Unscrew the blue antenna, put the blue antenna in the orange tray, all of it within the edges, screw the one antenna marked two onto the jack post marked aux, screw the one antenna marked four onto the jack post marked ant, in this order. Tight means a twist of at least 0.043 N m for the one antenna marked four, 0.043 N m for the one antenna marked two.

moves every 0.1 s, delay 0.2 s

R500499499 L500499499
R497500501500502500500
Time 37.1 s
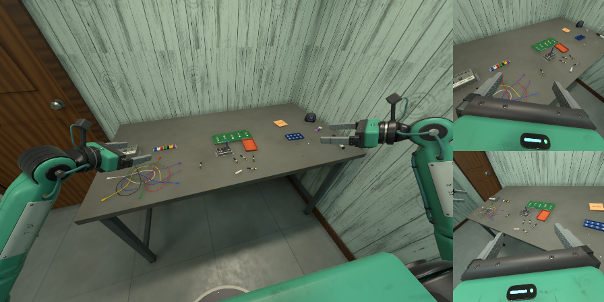C541 R586575359430541558566505575110e641614261 L420588352537550578588508453110e362620248

R492501504500506500493
R483505509498510497500
R473509517494512494493
R468511521492512492500
R469511520492511492500
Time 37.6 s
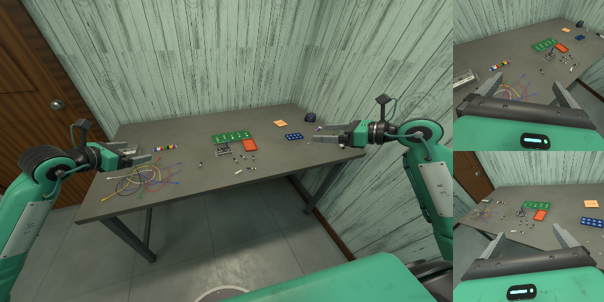C541 R579577365440546565575506566096e644608263 L420588352537550578588508453110e362620248

R471511518493509494492e514445529
R475510516494508495500e507454530
R480508513494507496500e495480533
R482507512494506497500e481511538
R481508513494506497493e471531542
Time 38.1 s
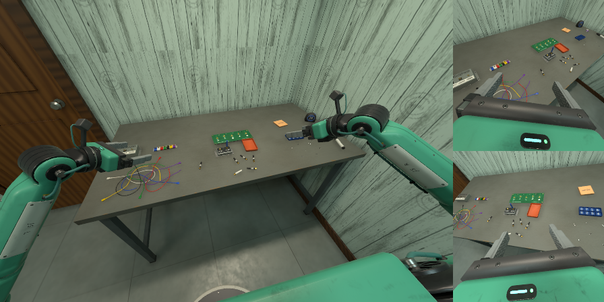C541 R565583374457562566585504552088e650585278 L420588352537550578588508453110e362620248

R474511517493507496500e460533550
R466514522491509494493e450526559
R460516526489510494500
R459517526488511494492
R460517525488511495500
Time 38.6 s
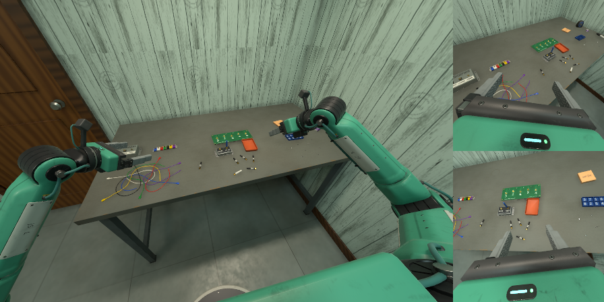C541 R549591386472575560592504538074e628599306 L420588352537550578588508454110e362620248

R461517525488510495493
R461518525488510496500
R461519525488511497492e449489533
R461521526487511497500e451484530
R463521526486511497493e449482527
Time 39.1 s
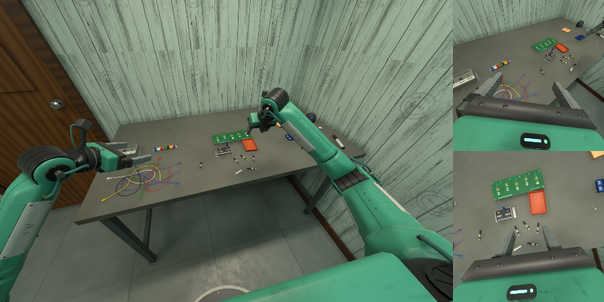C541 R530600399488588546598503520051e604600325 L420588352537550578588508454110e363620248

R463522525486511499500e446484523
R464522525486511499493
R467524523486511500500
R469525521486512501492
R476523516487511501500
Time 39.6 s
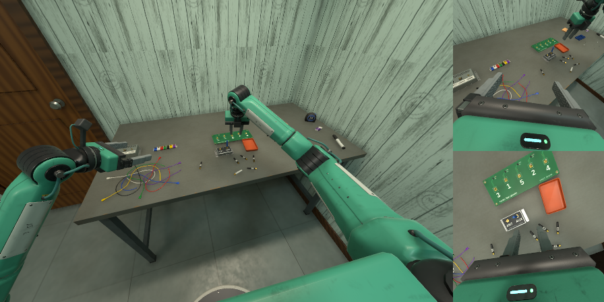C541 R508613414501598520600500497037e569589340 L420588352537550578588508453110e363620248

R484520511490508502497
R492515506493506502500
R498511502495504502500
R500507500497503501500
R501504500
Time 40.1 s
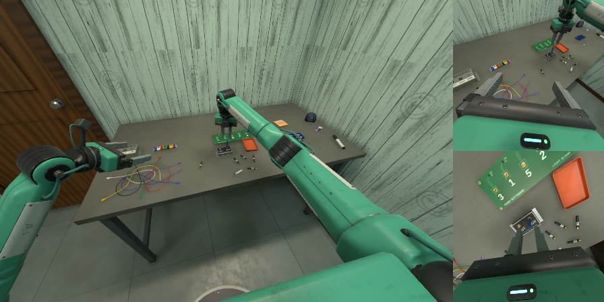C541 R499622420501600502599499483026e551582342 L420588352537550578588508453110e363620248

hold
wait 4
L501499499
hold
R502499497
R502498497
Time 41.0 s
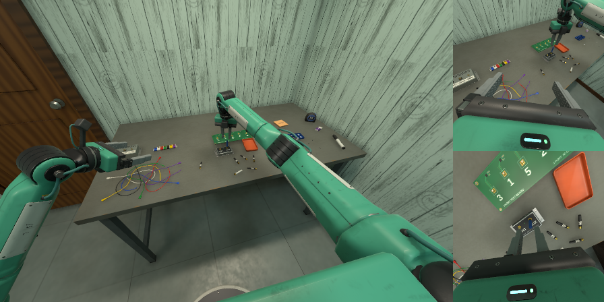C541 R499624420500600500598500481026e548581342 L420588352537550578588508453110e363620248

hold
hold
hold
R503504499500500500496
R504509499
R504514499
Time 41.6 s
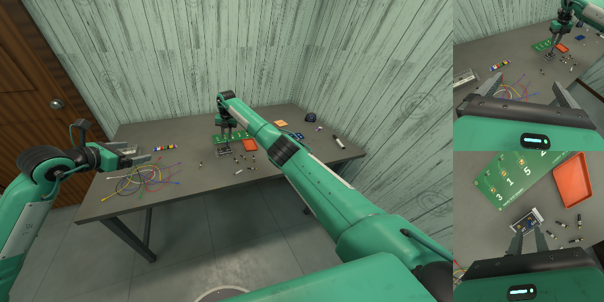C541 R499624420500600500598500481025e549582342 L420588352537550578588508453110e363620248

R504516499500500501494
R503514499
R502509498500504500500
R501503498500521500500
R501500499500539500500
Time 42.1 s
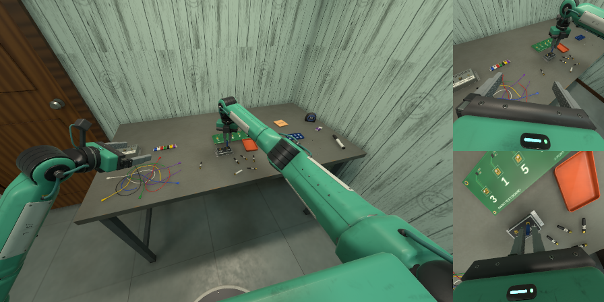C541 R501631420500600500598500480016e550585341 L420588352537550578588508453110e363620247

R501499499500547500500
R501499499500549500500e491504497
R501499498500549500500
R501500498500549500500
R501499499500549500500
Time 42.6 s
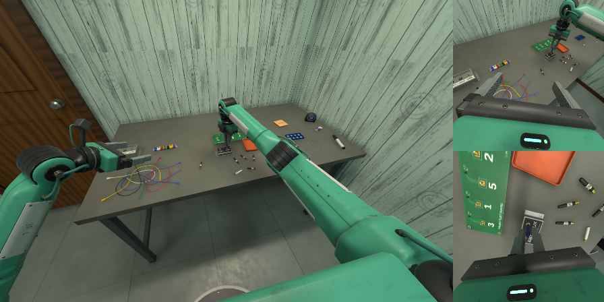C541 R501632420499600500557500418016e548587340 L420588352537550578588508453110e363620248

R501499499500549500500e497496501
R501499499500549500500
R502499499500546500500
R501499498500528500500
R501499498500510500500
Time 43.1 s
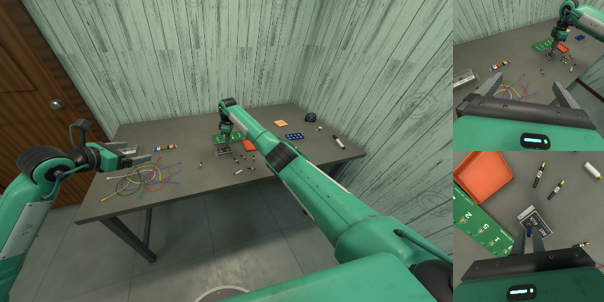C541 R501632420500600500462500407016e547588340 L420588352537550578588508453110e363620248

hold
hold
R501499499500500500484
hold
hold
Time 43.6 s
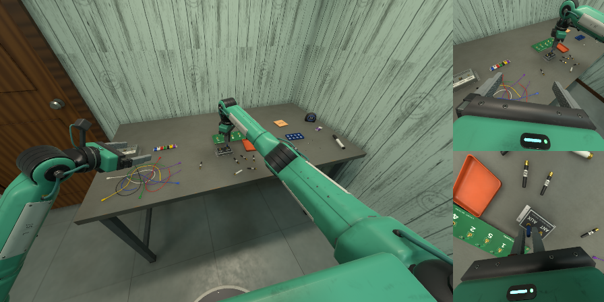C541 R501632420500600500454500411008e547589339 L420588352537550578588508453110e363620248

hold
R501499499500496500500
R501499499500476500500
R501499499500456500500
R501498498500447501500
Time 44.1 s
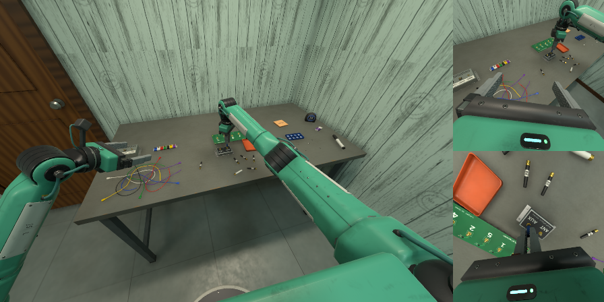C541 R501632420500600500468500405007e547588340 L420588352537550578588508453110e363620248

R501498498500445501500
R501498498500444500500
R501498498500444500500
R501498498500445500500
R501498497500445500500e497497500
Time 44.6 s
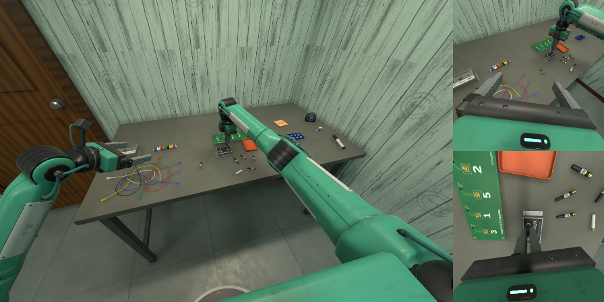C541 R501632420500600500564500424007e550585341 L420588352537550578588508453110e363620247

R501498497500445500500
R502498497500445500500
R502498497499444501500
R502498497499444500500
R502498497500445500500
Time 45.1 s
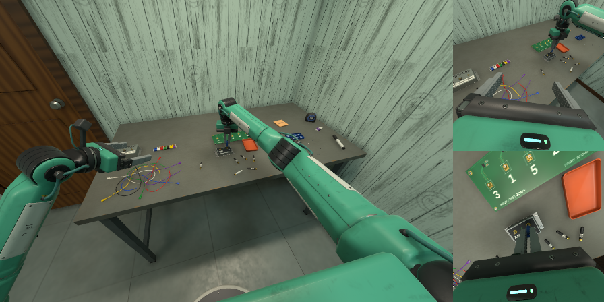C541 R501632420500600500600500506007e551584341 L420588351537550578588508453110e363620247

R502498497500445500500
R503498497499445500500
R503498497499445499500
R503498498500445499500e495498500
R503498498500445500500
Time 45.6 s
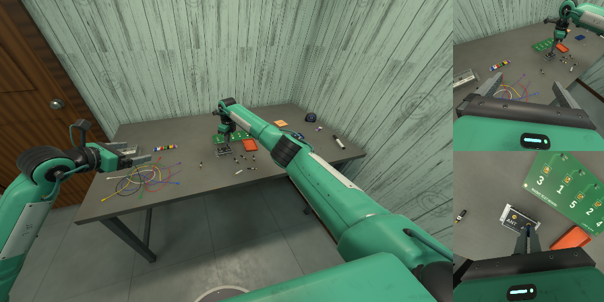C541 R500632420500600500545500589007e552581342 L420588351537550578588508453110e363620247

R503498498500445500500
R503498498500444500500
R503498499500444499500
R503498499500445499500
R503498499500445500500
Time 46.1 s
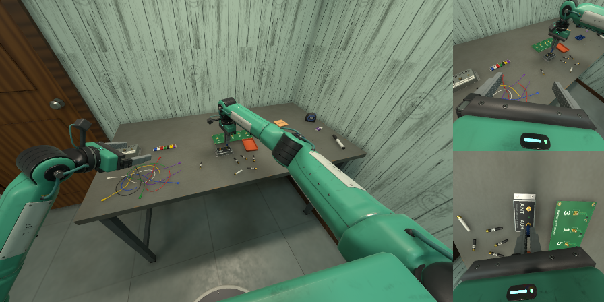C541 R500632420500600500436500577007e553579342 L420588352537550578588508453110e363620248

R503498499500445500500
R503498499500445499500
R503498499500449499500
R502498499500468500500
R502498499500488500500
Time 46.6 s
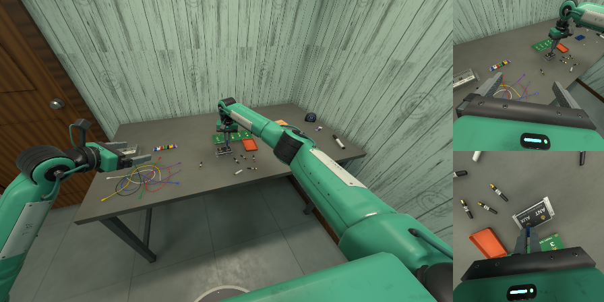C541 R500632420500600500401500487007e554577343 L420588352537550578588508453110e363620248

hold
hold
R502498499500501500510
R502498499501501500508
hold
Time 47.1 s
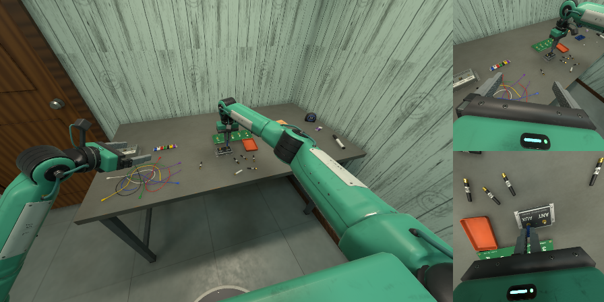C541 R501632420500600500403500476009e554577343 L420588352537550578588508453110e363620248

R501499499500500500500
R501499499500504500500e492504499
R501499499500523500500
R501500498500543500500
R501499498500553500500
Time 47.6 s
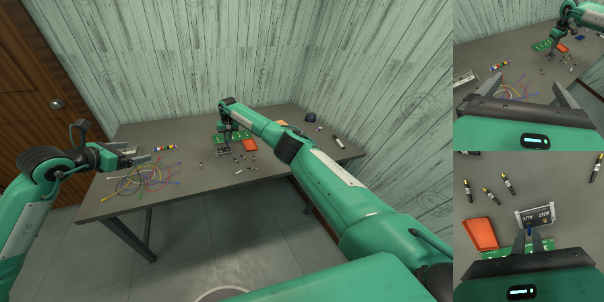C541 R501632420500600500400500491015e554578343 L420588352537550578588508453110e363620247

R500499498500555500500
R501499499500556500500
R501499498500556500500
R501499498500555500500
R501499499500555500500
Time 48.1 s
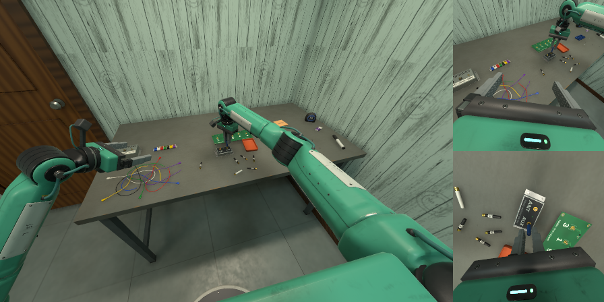C541 R501632420501600500433501574015e553579342 L420588352537550578588508453110e363620247

R501499499500555500500e493505497
R501499498500555500500
R501499498500555500500
R501499499501556500500
R501499499501555500500
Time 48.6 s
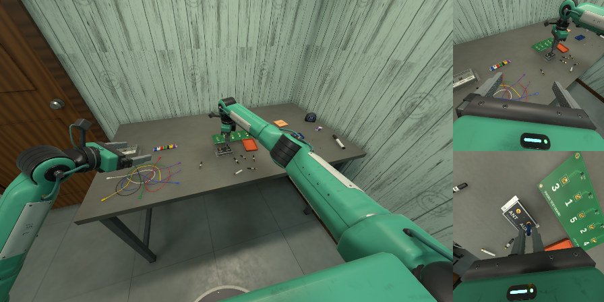C541 R501632420500600499530501595015e552581342 L420588352537550578588508453110e363620247

R501499499500555500500
R501499498500556500500
R501499498500555500500
R501499499500555500500e491504498
R501499499500555500500
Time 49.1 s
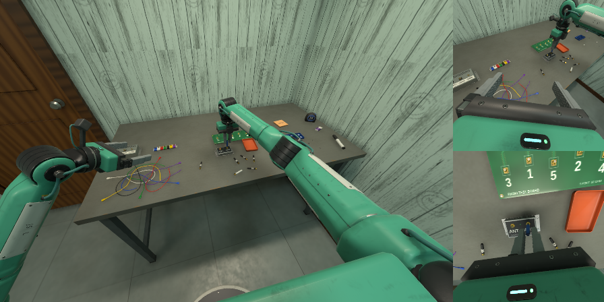C541 R501632420500600500598500522015e552583342 L420588352537550578588508453110e363620247

R500500498500555500500
R501499499500556500500
R501499499500556500500
R502499498500555500500
R501499498500555500500
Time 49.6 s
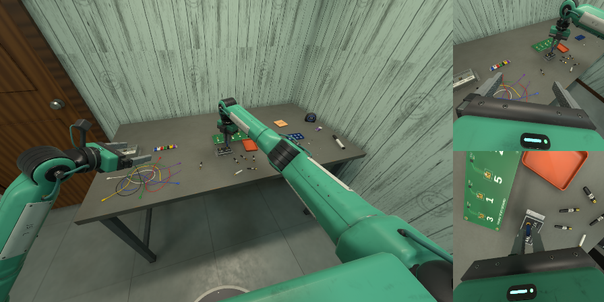C541 R501632420499600500568501427015e550586341 L420588352537550578588508453110e363620247

R501499499499555500500e489502498
R501499499499555500500
R501500498500552500500
R501499498500532499500
R501499499500511500500
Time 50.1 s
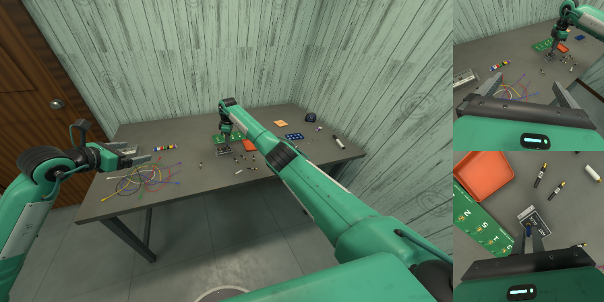C541 R501632420499600500472500404015e548588340 L420588352537550578588508453110e363620247

hold
hold
R502499498500500500492
hold
hold
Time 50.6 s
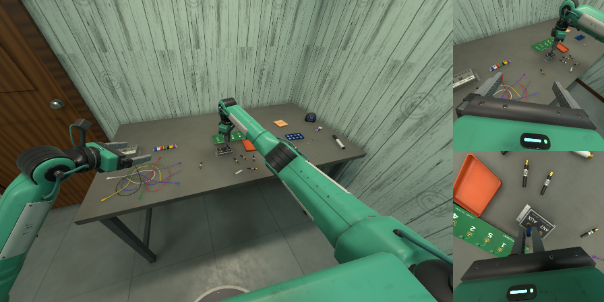C541 R501632420500600500454500411008e548588340 L420588352537550578588508453110e363620247

hold
R501499498500496500500
R501499499500477500500
R501499499500456500500
R501499498500446500500
R501499498500445500500
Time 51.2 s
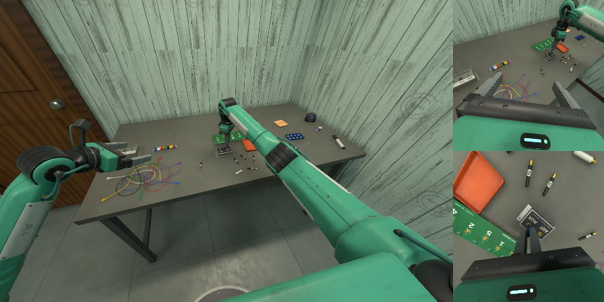C541 R501632420500600500476500403007e548587340 L420588352537550578588508453110e363620247

R501499498500445500500
R501499498500445500500e497496501
R501499498500444500500
R501499497500444500500
R501499497500445500500
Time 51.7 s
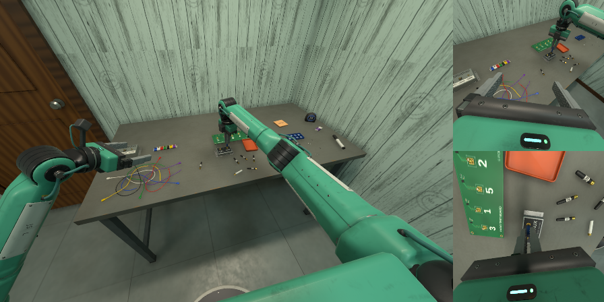C541 R501632420500600500564500423007e550585341 L420588352537550578588508453110e363620247

R502498497499445500500
R502498497499445500500
R502498497500445500500
R502498497500445500500
R502498498500444500500e495497500
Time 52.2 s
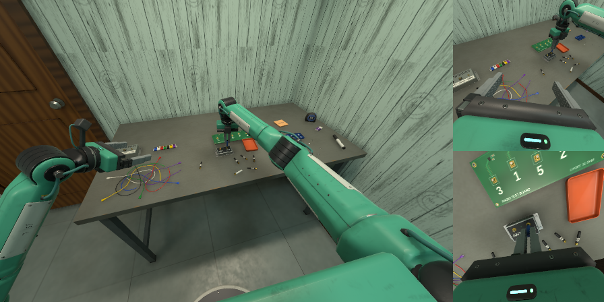C541 R501632420500600500599500517007e551583341 L420588351537550578588508453110e363620247

R502498498499444500500
R502498498499445500500
R503498498500445500500
R503498498500445500500
R503498498500445500500
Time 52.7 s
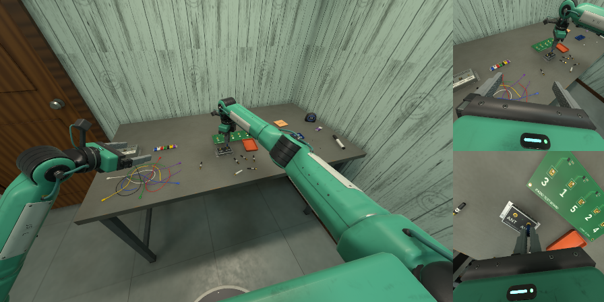C541 R500632420500600500535500594007e552581342 L420588352537550578588508453110e363620247

R503498498500445500500
R503498498500444500500
R502498498500444500500
R502498499500445499500
R502498499500445499500e493499499
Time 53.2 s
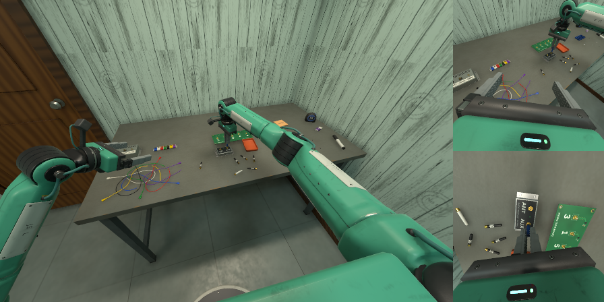C541 R500632420500600500429500570007e554579342 L420588352537550578588508453110e363620247

R502498499500445500500
R502498499500449500500
R502498499500468500500
R502498499500488500500
hold
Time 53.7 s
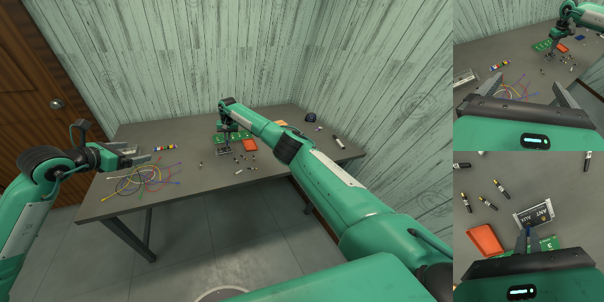C541 R500632420500600500402500481007e554578343 L420588352537550578588508453110e363620247

hold
R502498499501501500507
hold
hold
hold
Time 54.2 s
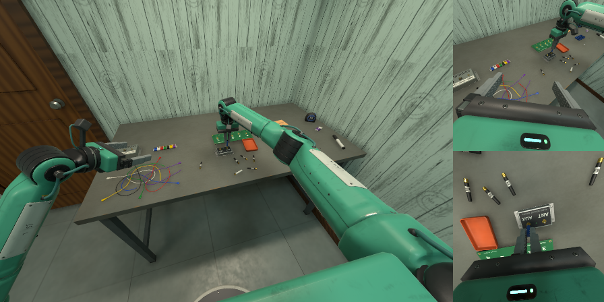C541 R501632420500600500403500476007e554578343 L420588352537550578588508453110e363620247

R500499498500504500500
R501499498500523500500
R501499498500544500500
R501500499500553500500
R501500499500555500500
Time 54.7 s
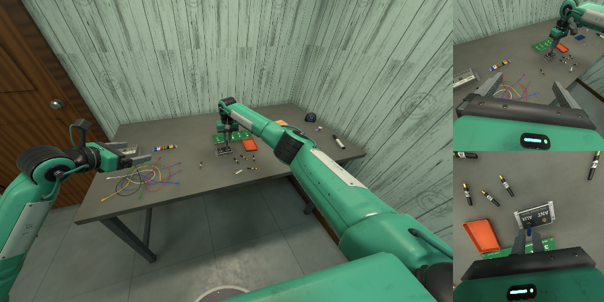C541 R501631420500600501400500491014e554578343 L420588352537550578588508453110e363620247

R501499498500556500500
R501499498500555500500
R501499498500555500500e493504498
R501499499500555500500
R501499499500555500500
